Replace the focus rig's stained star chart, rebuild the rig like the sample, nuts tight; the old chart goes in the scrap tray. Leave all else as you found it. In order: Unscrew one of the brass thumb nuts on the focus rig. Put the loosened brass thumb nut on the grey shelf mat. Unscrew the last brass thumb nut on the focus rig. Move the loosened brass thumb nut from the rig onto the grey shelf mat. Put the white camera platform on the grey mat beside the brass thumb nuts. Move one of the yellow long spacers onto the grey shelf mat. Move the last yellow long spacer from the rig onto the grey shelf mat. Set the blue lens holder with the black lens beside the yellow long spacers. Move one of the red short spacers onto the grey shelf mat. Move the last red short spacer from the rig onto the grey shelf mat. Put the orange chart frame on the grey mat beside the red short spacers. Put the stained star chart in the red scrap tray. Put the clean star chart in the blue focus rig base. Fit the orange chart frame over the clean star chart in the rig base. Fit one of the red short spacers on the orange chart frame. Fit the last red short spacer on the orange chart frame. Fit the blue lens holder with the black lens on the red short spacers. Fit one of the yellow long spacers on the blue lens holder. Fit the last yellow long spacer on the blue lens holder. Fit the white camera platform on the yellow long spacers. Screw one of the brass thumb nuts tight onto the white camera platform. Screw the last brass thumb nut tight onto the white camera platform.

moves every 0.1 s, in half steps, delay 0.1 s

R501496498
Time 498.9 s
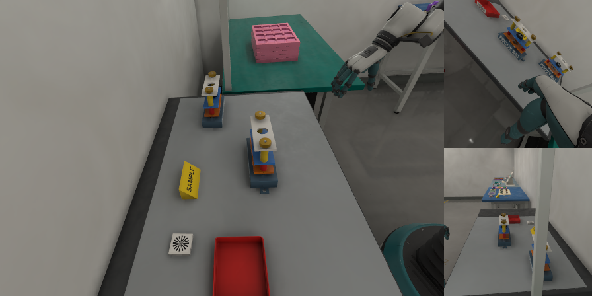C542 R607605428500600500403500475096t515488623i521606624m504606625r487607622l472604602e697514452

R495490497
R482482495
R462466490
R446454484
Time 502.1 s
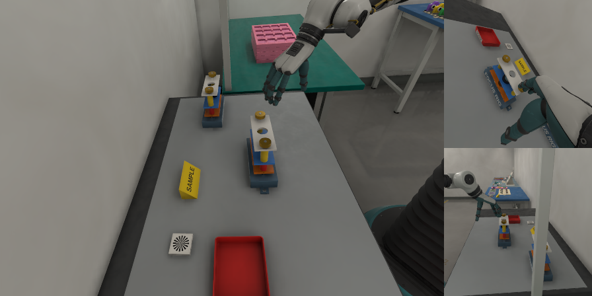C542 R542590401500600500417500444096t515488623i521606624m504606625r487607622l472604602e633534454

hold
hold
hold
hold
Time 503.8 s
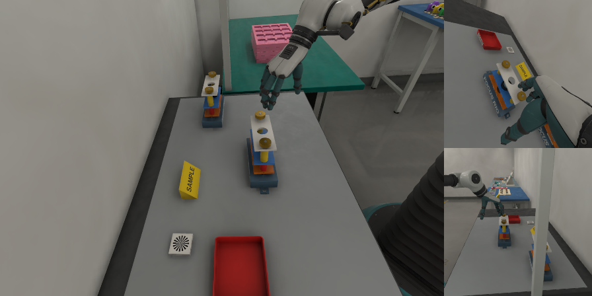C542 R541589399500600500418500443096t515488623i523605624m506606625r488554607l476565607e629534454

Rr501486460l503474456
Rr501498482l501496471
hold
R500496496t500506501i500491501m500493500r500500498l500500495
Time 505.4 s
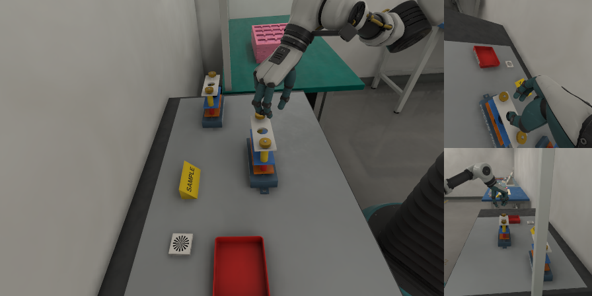C542 R529582375500600500417500444035t515524623i523574625m506575624r490540565l479539559e620555418

hold
hold
R500502496500508500500t500504500i500495500m500496500
R497508492500518500500
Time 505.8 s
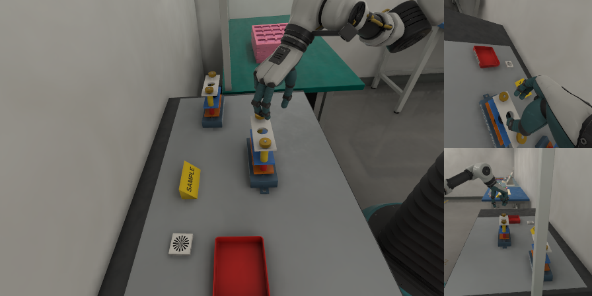C542 R529582375500600500417500445048t515515624i524578625m506579625r490540566l479539559e620555418

R491518483500530500500m500496500
R486524477502540500500t500505500
R484528471502546500500t501517497i499492499m500493499r500501498l500500498
R484528471502548500500t500506499i500496499m500497499r500500499l501500500
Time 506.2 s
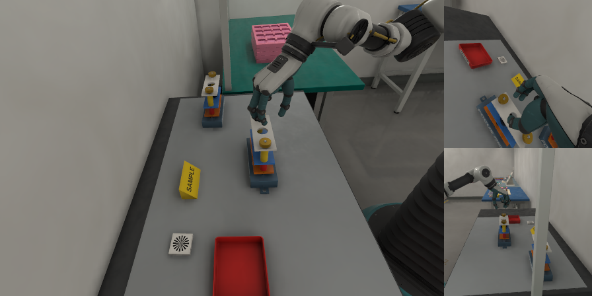C542 R527587371501600500406501466035t515524624i523573625m506574625r490540565l479539559e621559407

R486528473500546502500t500496500i500501500m500500501r500500501l500500501
R486526477500544502500t499490502m500503501
R490520481502536502500r500500501
R493514485502526500500
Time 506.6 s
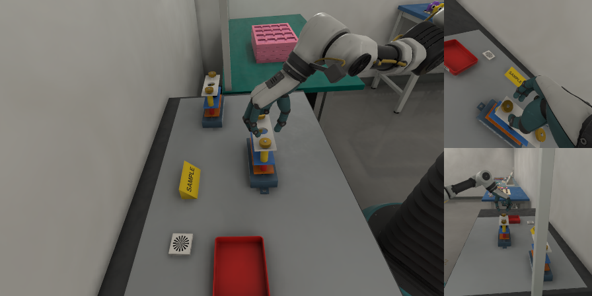C542 R523592366500600500400500495038t515520624i523573625m506574625r490540566l478539560e622561394

hold
hold
hold
hold
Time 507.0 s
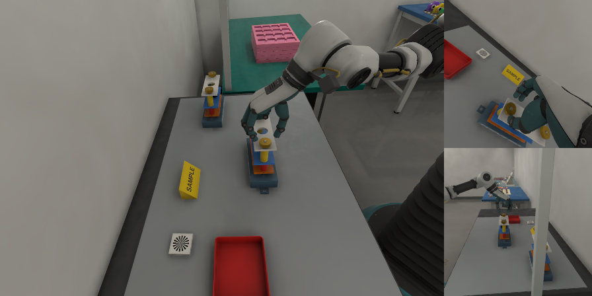C542 R523594365500600500400500500039t515520625i523573625m506574625r490540566l478539560e622561391

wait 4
R504498500
R504500500
R504504500
R504506498
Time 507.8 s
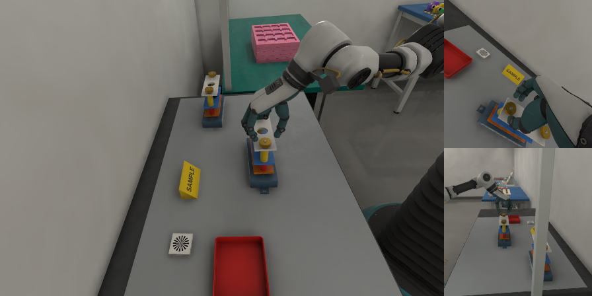C542 R523594365500600500400500500039t515520625i523573625m506574625r490540566l478539560e622561391

R504508498
R502506498
R502506500
R502506500
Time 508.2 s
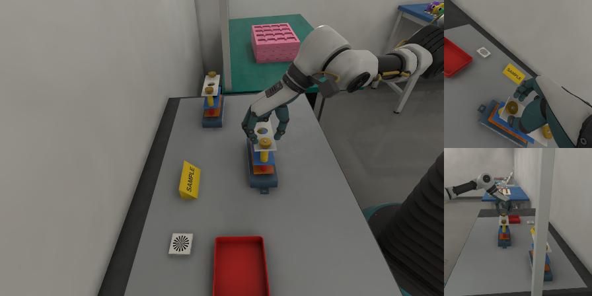C542 R523596365500600500400500500039t515520625i523573625m506574625r490540566l478539560e622561391

R504508500
R504506500
R502506498
R502506498
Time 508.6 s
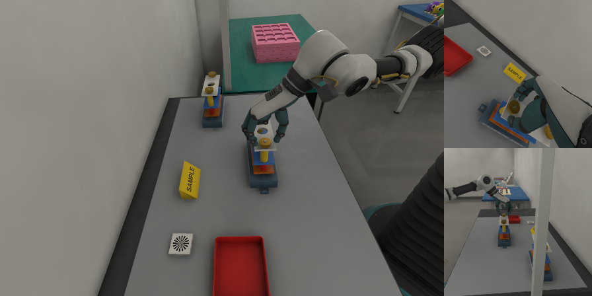C542 R523598365500600500400500500039t515520625i523573625m506574625r490540566l478539560e623562391

R502508498
R504506500
R502506500
R502496500
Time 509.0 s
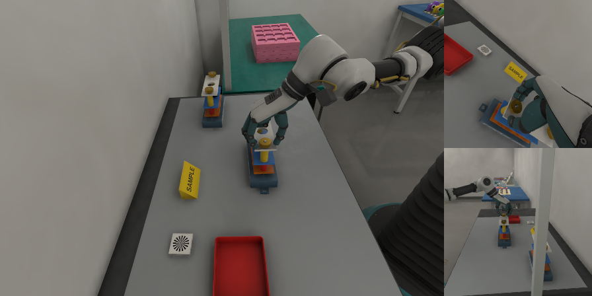C542 R523600365500600500400500500039t515520625i523573625m506574625r490540566l478539560e623562391

hold
hold
hold
hold
hold
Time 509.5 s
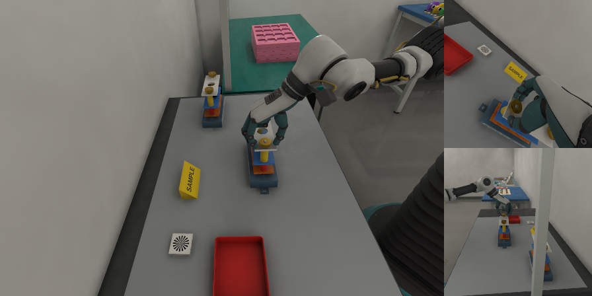C542 R523600365500600500400500500039t515520625i523573625m506574625r490540566l478539560e623562391

R501494538t500503500i500498500m500497500
R504490565t500506499i500499500m500498500l501500499
R523490538t501511498i500496499m500496499r500500497l501500498
R540492473t501515497i500494499m500494498l501500497
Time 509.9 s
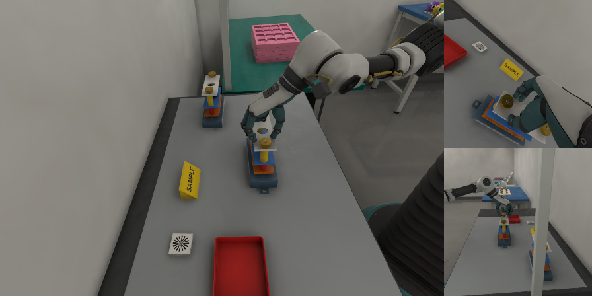C542 R524599373500600500400500500031t515525624i523572625m506571625r490540566l479539559e624562399

R527496416t500501500i500499500m500499500r500500501l500500501
R497496397t499493502r500500502
R467498417t499490502i501492500l500500502
R451500468i501495500
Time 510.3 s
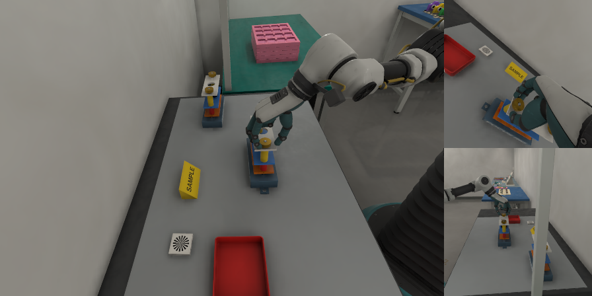C542 R524599358500600500400500500032t515525624i523571625m506572625r490540566l479539560e624562385

R452496544i500499500
R476496592
R516496598
R547498578t490503500
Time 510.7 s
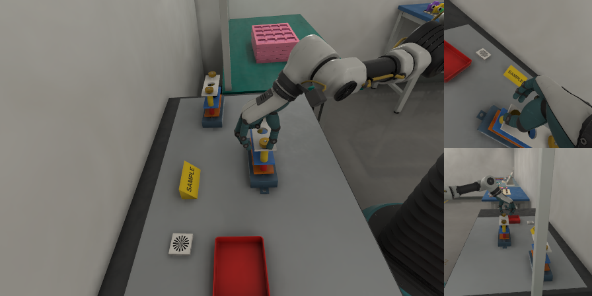C542 R519599368501600500400501500043t526513625i523570625m506571625r490540566l479539560e620559392

R557498515t488511499
R551498444
R519494401t499501499
R487496396
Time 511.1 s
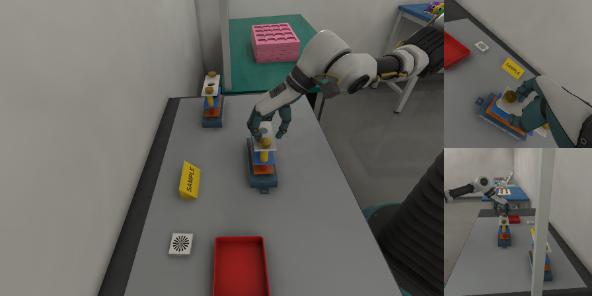C542 R526599367500600501400500501038t514523624i522580626m506572625r490540566l479539560e626564393

R459498434t501499500i501489499
R448498496i501497500m501494499
R458494567m500499500
R489496599i500501500
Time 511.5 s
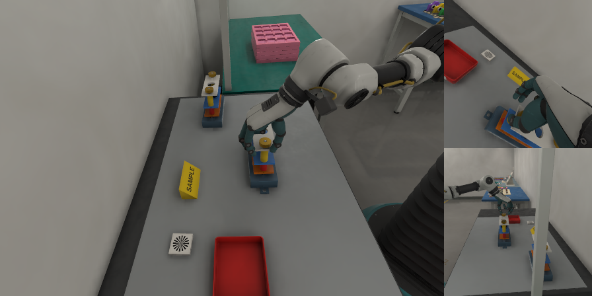C542 R518599361501600500400501500033t518522624i524570626m507570625r490540566l479539560e619558386

R528496591t497501500
R555498563t486504500
R555496489t489509499
R544496428t497503500
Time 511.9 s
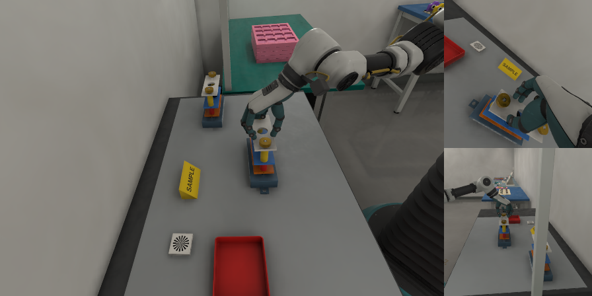C542 R525599373500600500400500500034t516522624i524571625m506570625r490540566l479539560e625563399

R507494396500500500500t499501500
R476498402
R454498452i500490499
R448496520i500498500
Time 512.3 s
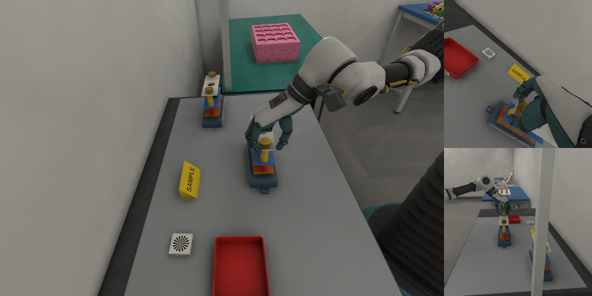C542 R522599357500600500400500500033t515523624i524571625m506571625r490540566l479539560e622560384

R469494582
R501496602
R539496584
R556496543t487508500
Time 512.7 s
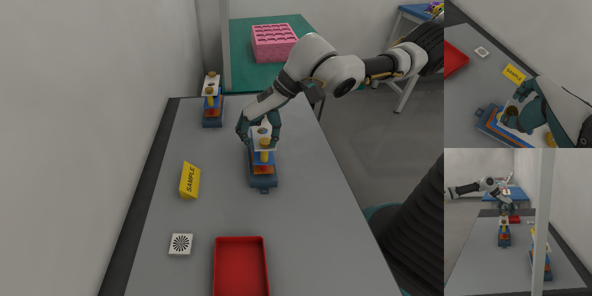C542 R521599372500600500400500501037t519518625i524570625m506571625r490540566l479539560e621560396

R555496465t495505499
R534496413t499501500
R495494399
R465498413
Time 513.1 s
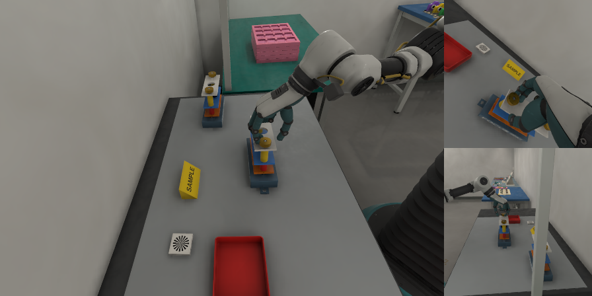C542 R526599363500600500400500501038t515523624i523575626m505578627r490540566l479539560e625563389

R452498476i500495499
R450496544i500499500
R480496597
R513496602
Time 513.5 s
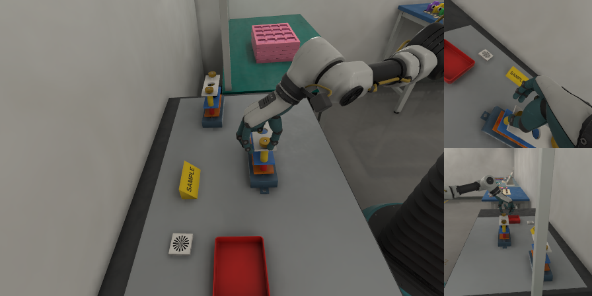C542 R518599363501600499400501500037t525519625i524570626m506571625r490540566l479539560e619558388

R546498572
R557494515t490511499
R549498442t498503499
R523496402
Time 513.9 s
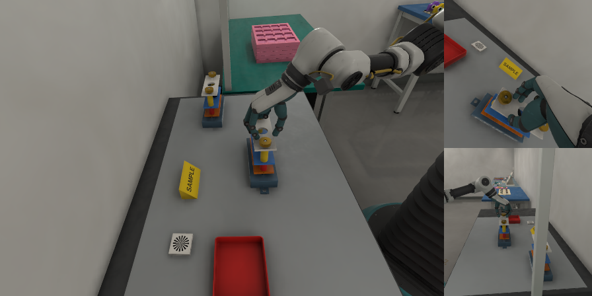C542 R527599371500600500400500501033t515524624i523573626m506571625r490540566l479539560e626564397

R484496400
R460498430i501490498
R448496502i500497499m501493498
R456496564i500500499m500499500
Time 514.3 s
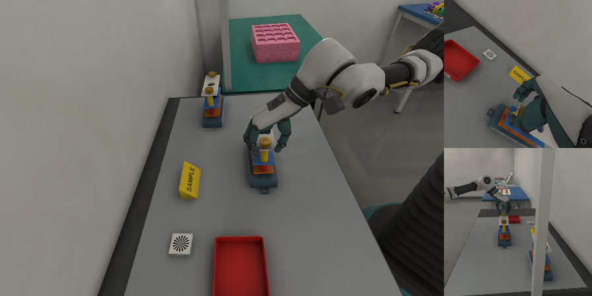C542 R520599357501600500400501500032t515523624i524570625m506571625r490540566l479539560e621559383

R491496602i500501500
R528496597t497500500
R553496559t490504500
R557496493t491508500
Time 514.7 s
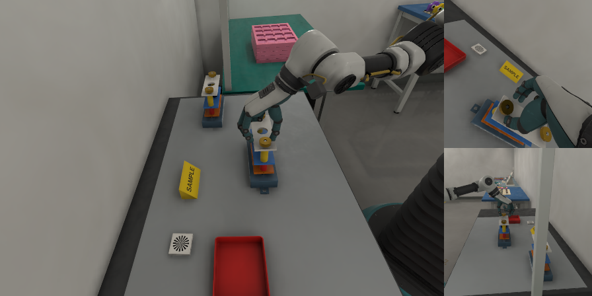C542 R522599374500600500400500501035t517521624i524571625m506571625r490540566l479539560e623562398

R541498425t498502500
R509496396
R474496405i501495500
R454498448i500492500
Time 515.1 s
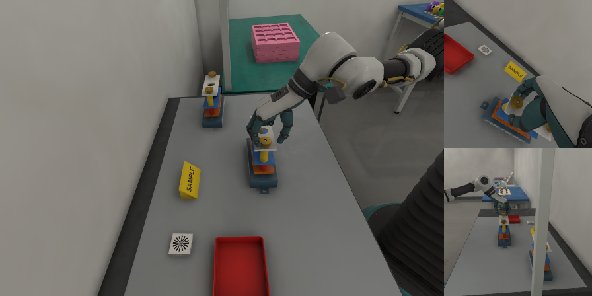C542 R525599359500600500400500501035t515523624i524572625m506574626r490540566l479539560e624562386

R450496526i500498500m500496499
R467496579
R504496591i500501500
R536496575t494501500i500501500
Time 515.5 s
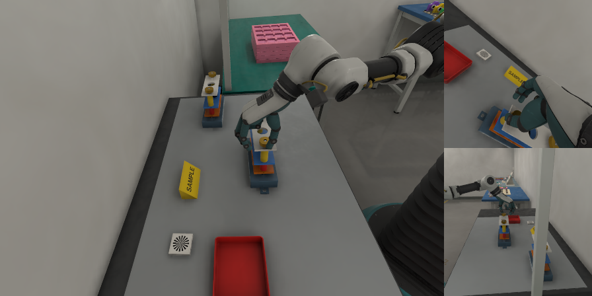C542 R519598366501600499400501500040t528515625i524570625m506570625r490540566l479539560e620559390

R534496549t489508499
Rt493506499m500501500
R504496496t497502500
Rt498500500
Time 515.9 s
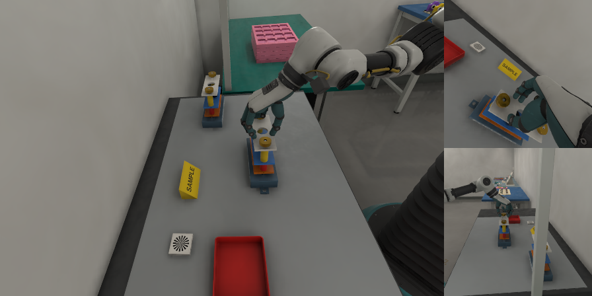C542 R523598373500600500400500500033t514523624i524571625m506571625r490540566l479539560e623562398

R504496496
R515496491t501500500
R536496475
R537496445
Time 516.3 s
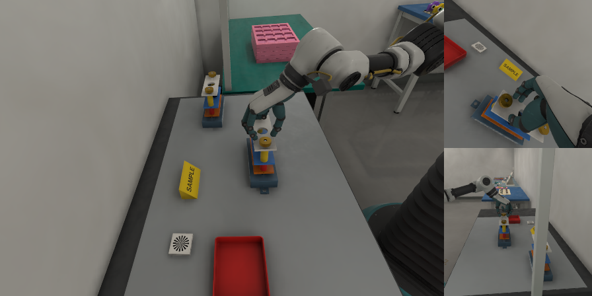C542 R525599371500600500400500500033t515523624i524571625m506571625r490540566l479539560e625563397

R514496413
R482498408i501492499
R457498442i500490499m501495499
R449496510i500498500m501495499
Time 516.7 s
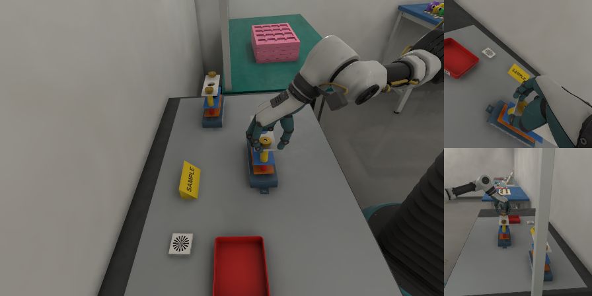C542 R523599357500600500400500500033t515523624i524570625m506572625r490540566l479539560e622560384

R462494573
R493496600
R532496593i500501500
R554496551t487507499
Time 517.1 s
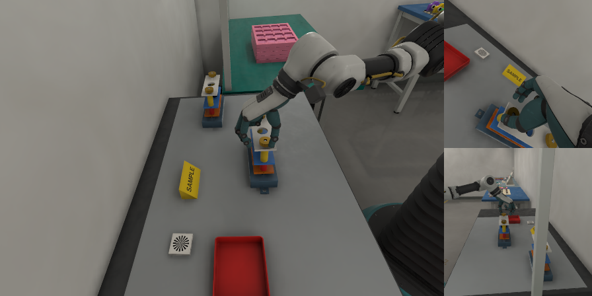C542 R520598371500600500400500501039t521517625i524570625m507570625r490540566l479539560e621560395

R558496479t492508499
R537496421t498502500m500501500
R505496394
R474498409t501499500i501492499
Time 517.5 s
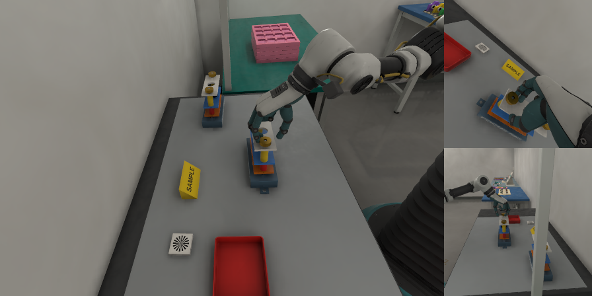C542 R526598364500600500400500501038t514523624i523576626m506577626r490540566l479539560e625563390

R453498458i500493499m501493499
R449494530i500499500
R468496588m500499500
R505496599
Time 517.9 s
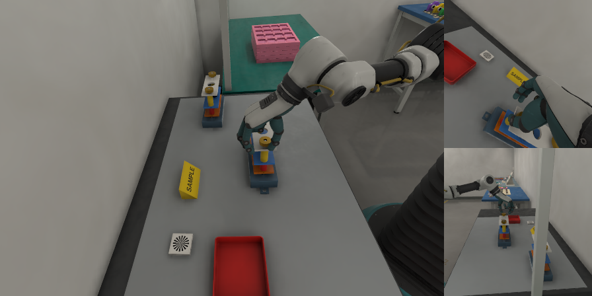C542 R518598362500600499400500500034t522521625i524570625m507570625r490540566l479539560e619558387

R543496584t494502500
R555496533t489509500
R556498461t495505499
R530496410t498501500
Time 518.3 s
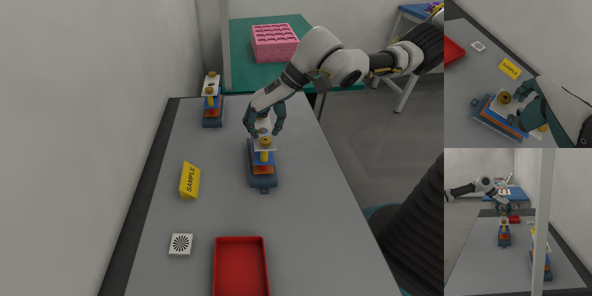C542 R526598371500600500400500500034t517523625i523571625m507571625r490540566l479539560e625563397

R495496397
R467498421i501489499
R450498480m500493499
R454496548i500499500m500498500
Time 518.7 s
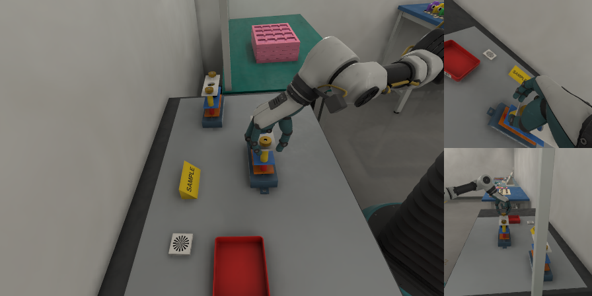C542 R521598357500600501400500500033t515522625i524570625m506571625r490540566l479539560e621559383

R480496597
R516496596i500501500m500501500
R548496572t494504499
R556496505t493510499
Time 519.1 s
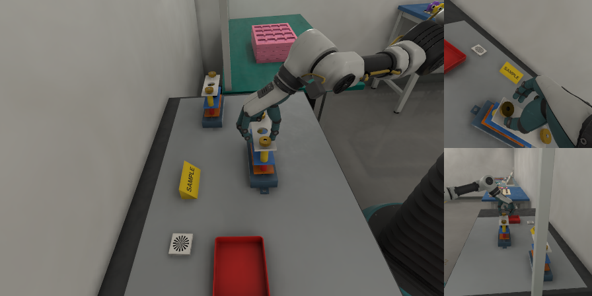C542 R522598373500600500400500501035t516520625i524571625m506571626r490540566l479539560e622561397

R552498438t498503499
R520496403
R484498400
R475500444i500491499m501494499
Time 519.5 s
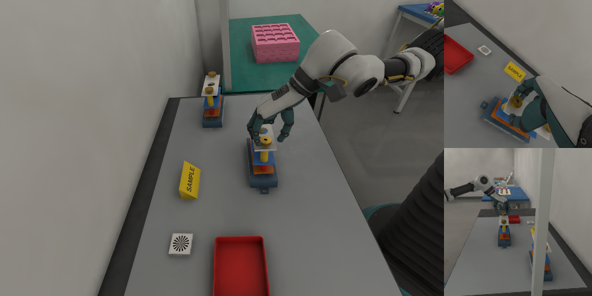C542 R525598360500600500400500501035t514523624i524572626m506575626r490540566l479539560e625563387

R482496521i500498500m500495499
R497496562m500499499
R504496551500496500500
R505496516500494500500t500503500i500495500m500495500
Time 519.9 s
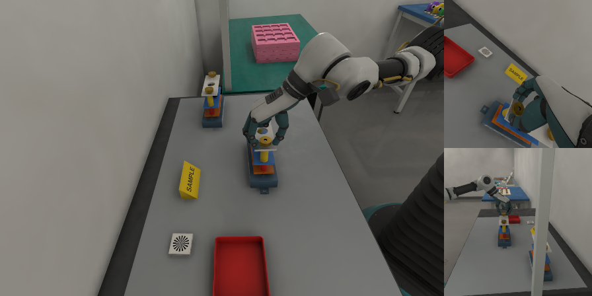C542 R523598365500600500400500500032t514524624i524570626m506571625r490540566l479539560e623562391

R502496498500494500500m500496501
R503496492500488500500i500494500m500496501
R502496496500474502500t500503501i500499500m500496500
R502494500500464502500
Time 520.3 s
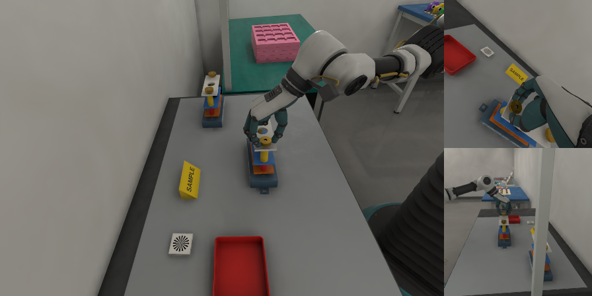C542 R523598365500600500400500490025t514526624i524566626m506567626r490540566l479539560e623561393

R504492502500458500500t501504499i499497499l500500499
R504490500500466500500t501509497i499494498m500495498r500500497l500500497
Rt502513496i499492498m500493497
Rr500500497l501500497
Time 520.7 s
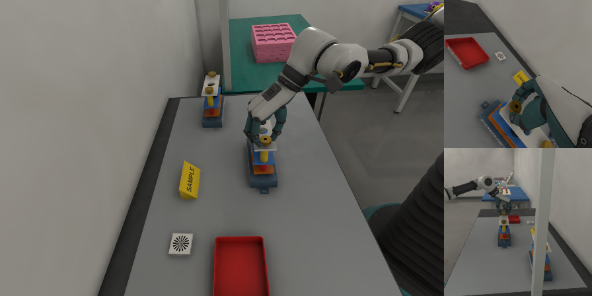C542 R523597365500600501405500469023t515527624i524565625m506565625r490540564l479539557e622561397

R502494498t501509498i499494499m500495498r500500497l501501497
Rr500500497
R502492500r500500497l500500498
R502480500r500500497l500500498
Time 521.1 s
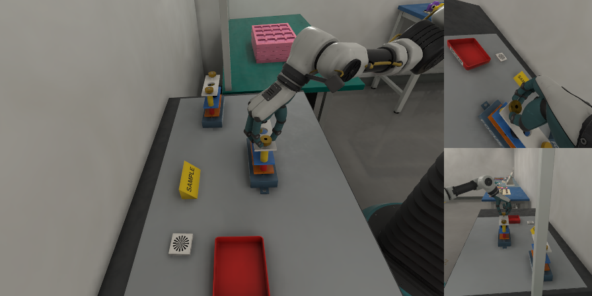C542 R523597365500600500405500469023t515527624i524565626m506565625r490540561l479540555e621561397

R502466502
R505464512500502500500t500509498r500501497l500501498
R507474531500504500500
R511488563500510500500
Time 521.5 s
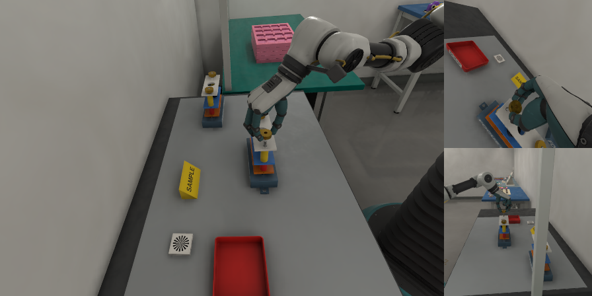C542 R523592367500600500405500470023t515527624i524565626m506565625r491541557l479541552e621560400

R512494591500516500500t501512497i499494498m500494498r499501499l500501499
R516496612500520500500t501513497i499493498
R518496618500520500500t502514496m499493498r499501499l500501499
R520496622500520500500r500501499
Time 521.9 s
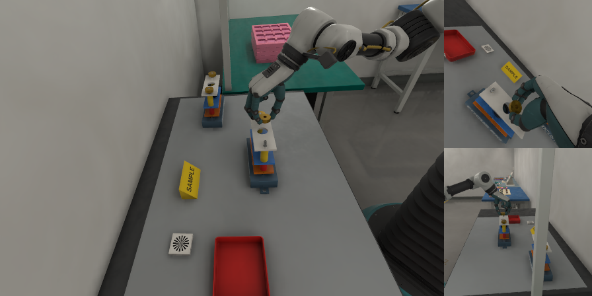C542 R526592387500600500402500482022t514527624i524564625m507565625r490542557l478542551e624558419

R518500622500520500500r500502499
R518514618500520500500
R516534612500520500500t501511497m500495498
R516558598500518498500t501509498i500495499m500496498
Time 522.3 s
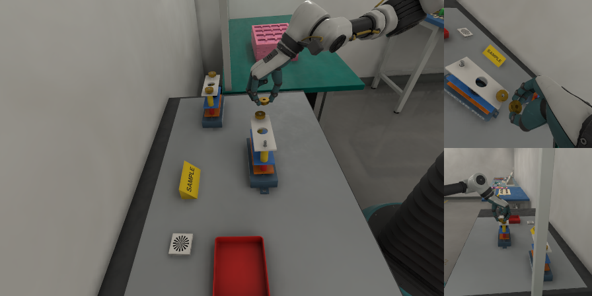C542 R529595410500600500400500495022t515528624i524564625m506564626r490543556l478542551e629549441

R511580583500514500500
R509598557500510500500
R505612533502506500500
R503614510t501511497i498493498m500495498
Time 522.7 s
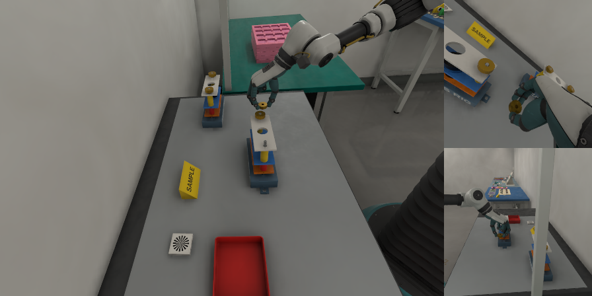C542 R530613423500600500400500502022t515527624i525565626m506564625r490543556l478542551e633552440

R502608500t501513497
R502584496t501514496i498492498m500494498
R502556496
R502526496i499492498
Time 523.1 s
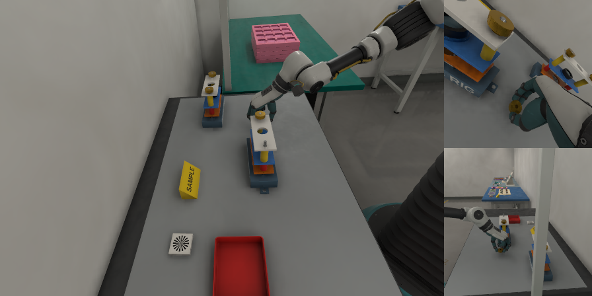C542 R530631423501600500400501503022t514528624i524565626m506564625r490543556l478542551e632559429

R502506498t501511497i499493498m500495498
Rt501509498i499494498m501496499
hold
Rm500497499
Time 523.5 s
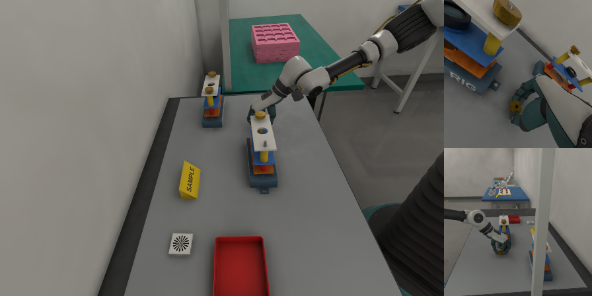C542 R530632423500600500400500503022t514527624i524564625m506564625r490543556l478542551e632560428

hold
hold
R500496498
hold
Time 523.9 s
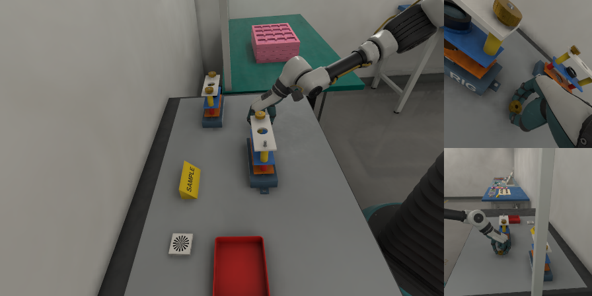C542 R530632423500600501400500503022t514527624i524564625m506564625r490543556l478542551e632560427

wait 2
R502498498t501507498i500496499
Rt500502500i500499500m500499500
Rt500499500i500501500m500501500
Rt500497500i500504500m500504500
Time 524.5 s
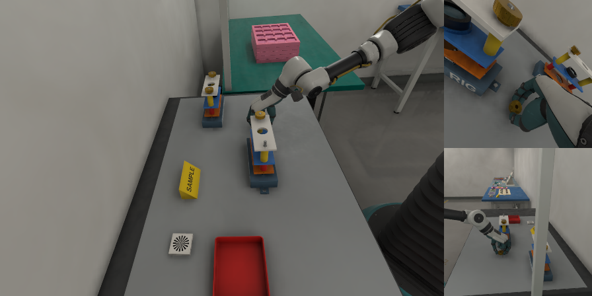C542 R530632423500600501400500503023t514526624i524565626m506564625r490543556l478542551e631560427

Rt500495500i500505500m500506500
R502494500t501492500i500509500m500509500r500498504l500498504
R502478498t501496500i500506500m500506500r500499503l500499503
R502456498r500498507l501498506
